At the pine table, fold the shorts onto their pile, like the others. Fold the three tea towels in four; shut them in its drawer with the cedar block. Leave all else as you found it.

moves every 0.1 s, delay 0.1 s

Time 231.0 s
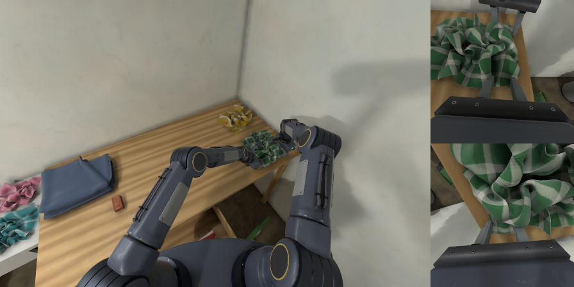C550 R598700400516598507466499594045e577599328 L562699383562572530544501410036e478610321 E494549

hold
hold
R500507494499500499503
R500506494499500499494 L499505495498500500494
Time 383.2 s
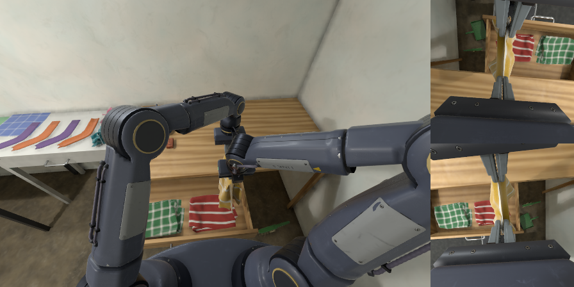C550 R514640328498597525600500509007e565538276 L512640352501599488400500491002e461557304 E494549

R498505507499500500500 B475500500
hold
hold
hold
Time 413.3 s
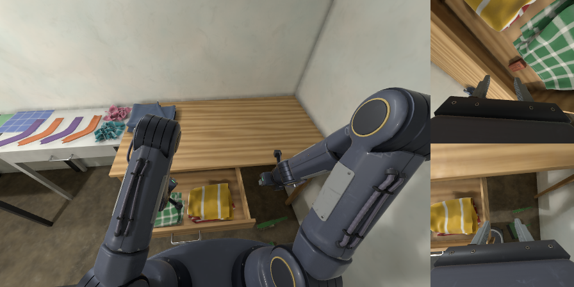C550 R557673340497594534600500509055e566545294 L443693347494575566437549439053e464574316 E494549

L516499492505488487496
L516499492505488488500
L517499492505487488500
L517499491505487487500
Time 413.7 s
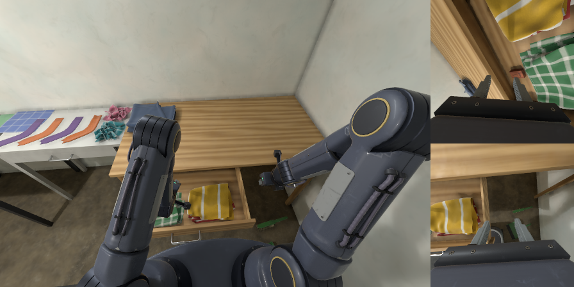C550 R557673340497594534600500509055e566545294 L449692345495572569456561434049e464575317 E494549

L518499491504487487500
L518499492504488488500
L519500492505488488497
L520500491505487487500
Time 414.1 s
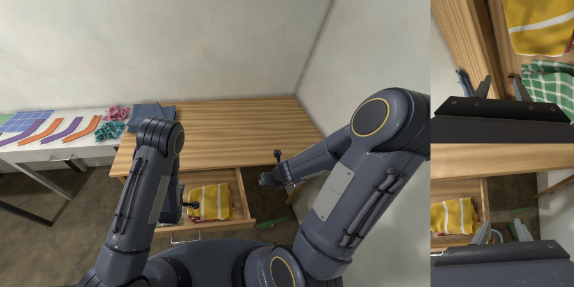C550 R557673340497594534600500509055e566545294 L458692341495568573483572432046e467577317 E494549

L519500492505488488500e503506503
L516500493504490490500
L511500495503493493500
L506500497502496496500
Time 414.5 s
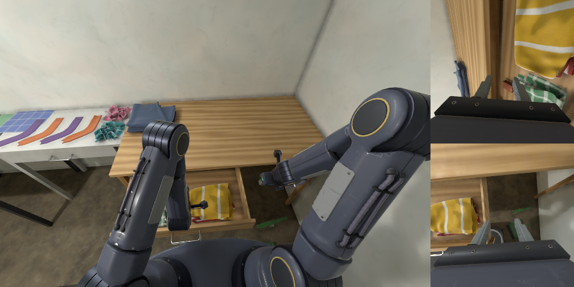C550 R557673340497594534600500509055e566545294 L464691339493565576503576435046e468580318 E494549

L502501498
hold
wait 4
L499501500
hold
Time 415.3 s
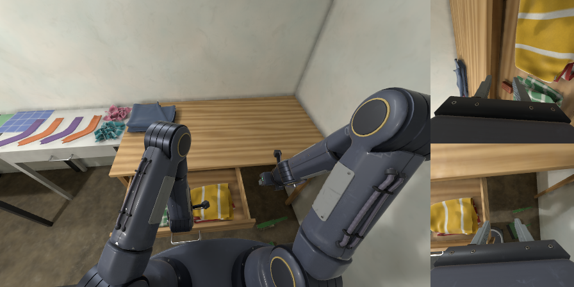C550 R557673340497594534600500509055e566545294 L465691338493564576506577436046e469581319 E494549

hold
L500501499
B499500500
B492501500
B479502500
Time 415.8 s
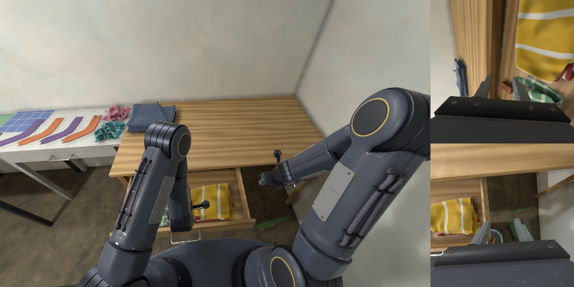C550 R557673339497594534600500509055e566545293 L465692338493564576506577436046e469581318 E494549

L499500497 B463503500
B450504499
B442505499
B439505500
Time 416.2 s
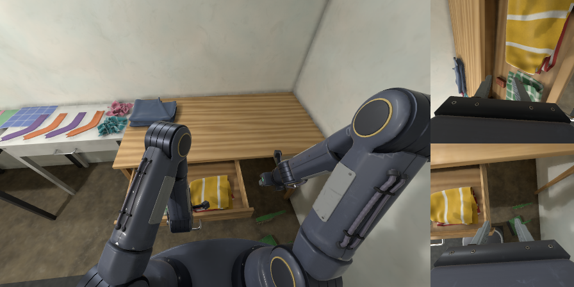C550 R557673339497594534600500509055e566545293 L465691338493564576506577436046e469581319 E494549

B440505500
B444505499
B453505499
B465503500
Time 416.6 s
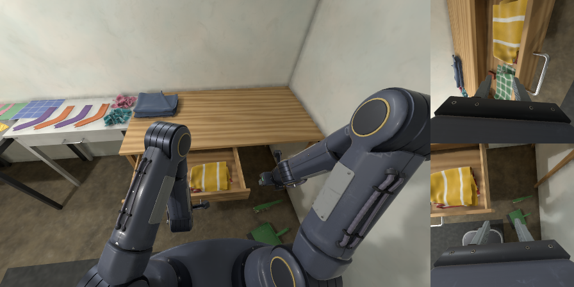C549 R557673340497594534600500509055e566545297 L465692339493564576506577436046e469581322 E494549

B481502500
hold
hold
hold
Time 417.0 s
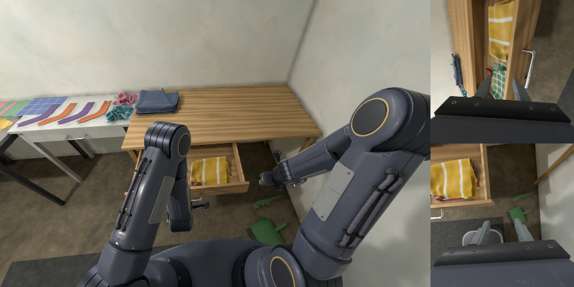C550 R557673340497594534600500509055e566545294 L465692339493564576506577436046e469581319 E494549

hold
hold
hold
hold
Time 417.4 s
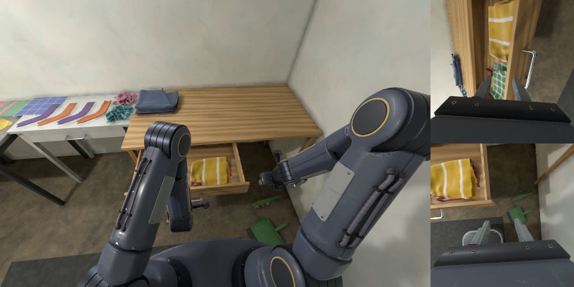C549 R557673340497594534600500509055e566545294 L465692338493564576506577436046e469581319 E494549

L500506499
L500512498
L499523497
L499531497
L500537497
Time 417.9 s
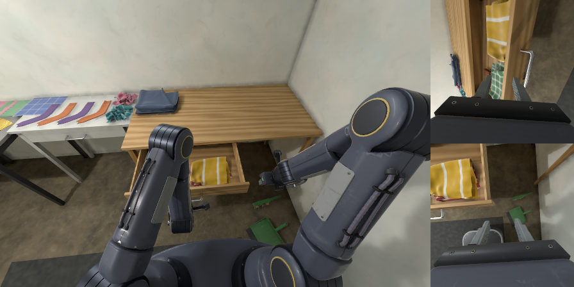C549 R557673340497594534600500509055e566545294 L465698338493564576506577436046e471590322 E494549

L500537497
L500535498e501537508
L499532498
L500526499
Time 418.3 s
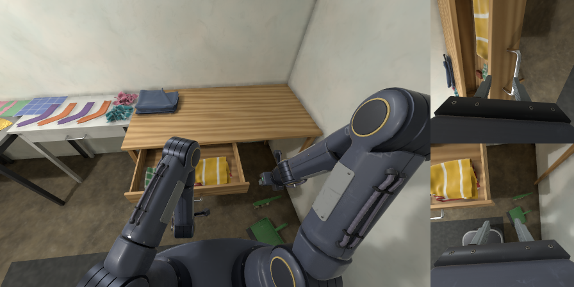C550 R557673340497594534600500509055e566545294 L465711337493564576506577436046e473603325 E494549

L500523500500500499497
L499520502
L499517503
L499513505500500500497
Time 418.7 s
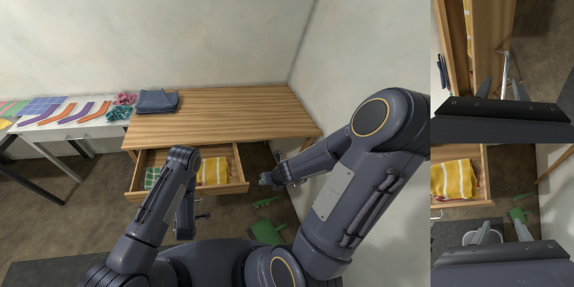C550 R557673340497594534600500509055e566545294 L465721338493564577506577436043e473614326 E494549

L499508506500500500496
L498505506
L499503504
hold
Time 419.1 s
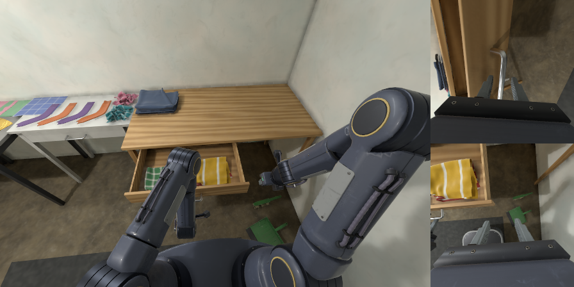C550 R557673340497594534600500509055e566545294 L465724340493564577506577436039e473616326 E494549

hold
hold
L500501499500500500460
hold
hold
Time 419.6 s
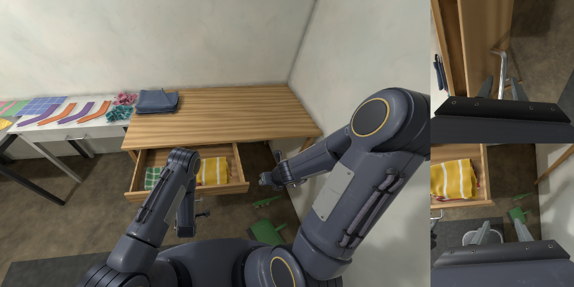C550 R557673340497594534600500509055e566545294 L465724341493564576506577436039e473616326 E494549

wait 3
L499501499
hold
hold
L499501500
L499501503
L498501507
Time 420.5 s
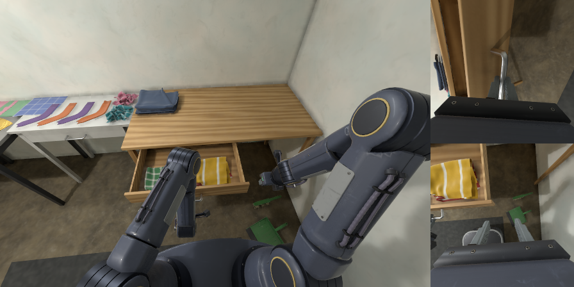C549 R557673340497594534600500509055e566545294 L465724341493564577506577436012e473615326 E494549

L498501513
L497501517
L497501521
L496501524
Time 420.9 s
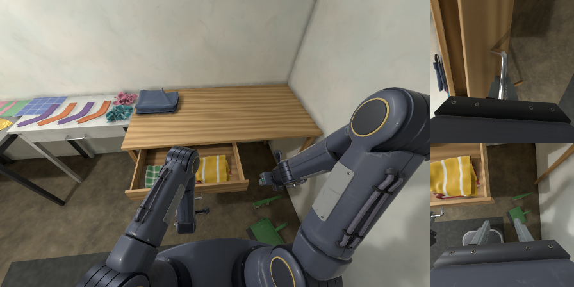C549 R557673340497594534600500509055e566545294 L464724346493564576506577436012e471613327 E494549

L496501526e489491503
L496501526
L496501525
L496501525
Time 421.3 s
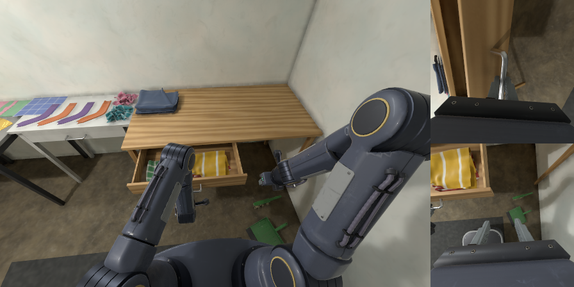C549 R557673340497594534600500509055e566545294 L463724357493564576506576436012e468610328 E494549

L496501525
L496501526
L496501526
L496501526
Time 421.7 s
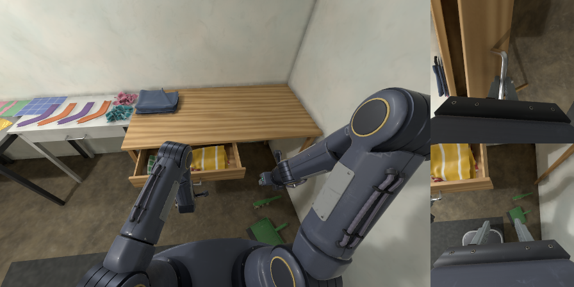C549 R557673340497594534600500509055e566545294 L462724368493564576506576436012e466609328 E494549

L496501525
L496501525
L496501525
L496501525e492502502
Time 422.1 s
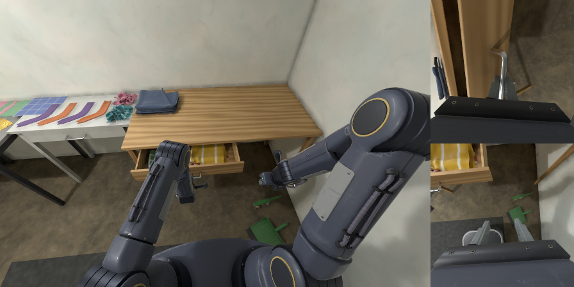C549 R557673340497594534600500509055e566545294 L461724377493564576506576436012e465609328 E494549

L496501525
L496501525
L496501525
L496501525
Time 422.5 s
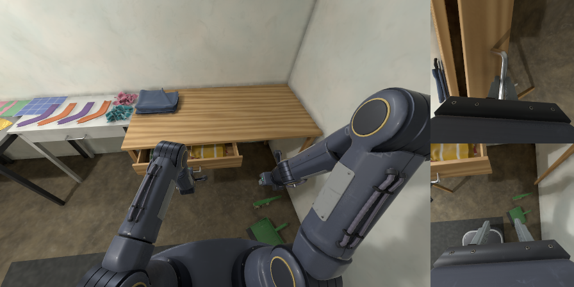C549 R557673340497594534600500509055e566545294 L460724389493564576506576436012e462611329 E494549

L495501525
L495501525
L495501525
L495500525
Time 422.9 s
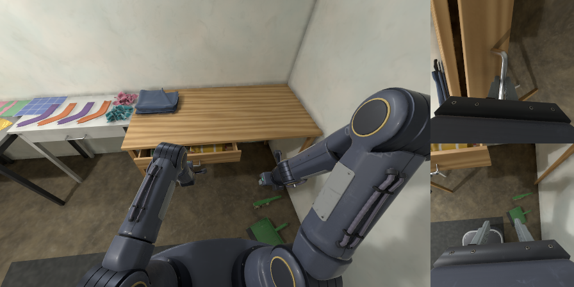C549 R557673340497594534600500509055e566545294 L459724399493564576506576436012e461614329 E494549

L495500524
L496500523
L496500521
L496501517
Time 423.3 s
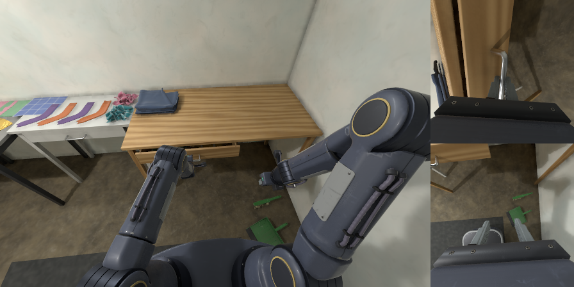C550 R557673340497594534600500509055e566545294 L458724408493565576506576436012e461617329 E494549

L496501514
L497501509
L497501505
hold
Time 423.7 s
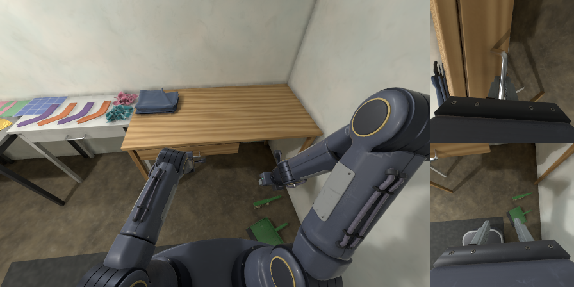C550 R557673340497594534600500509055e566545294 L458724415493565576506576436012e462620329 E494549

hold
hold
L497501501
L497501502
L497501503
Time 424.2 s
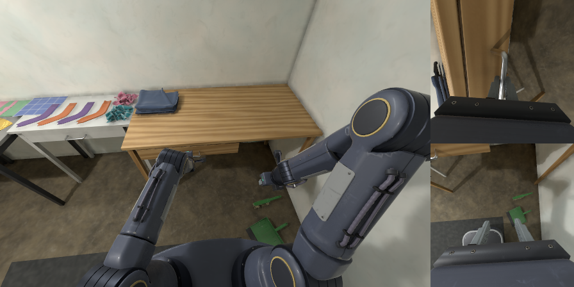C550 R557673340497594534600500509055e566545294 L458724415493564576506576436012e462621329 E494549

L498501504
L498500504
L498500504
L498500504
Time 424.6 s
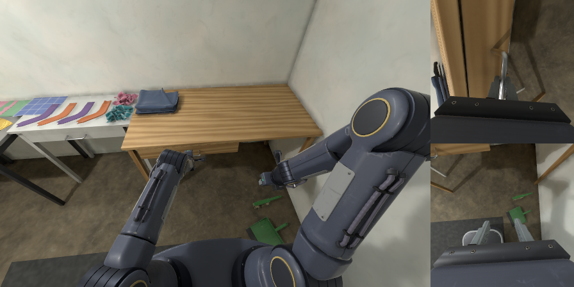C550 R557673340497594534600500509055e566545294 L458724417493564576506576436012e462622329 E494549

L498500505
L498500504
L499500503
hold
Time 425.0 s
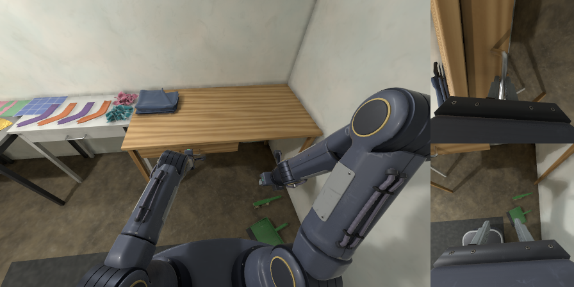C550 R557673340497594534600500509055e566545294 L458724418493565576506576436012e462623329 E494549

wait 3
L499500502501500500515
L499500501501500500504
L499500501501500500514
hold
L499501500
